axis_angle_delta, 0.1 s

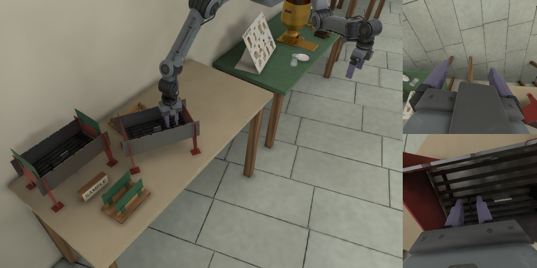R 34 -753 906, 0 -1 -100, -40 -92 1, 32. L 533 -46 1071, 0 0 -100, 0 -100 0, 94. Base. Camera 903 -1462 1937, -49 51 -71, 73 69 -1

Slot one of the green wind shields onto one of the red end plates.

right position: -0.1 -0.1 2.4
left position: 0.0 0.0 0.0
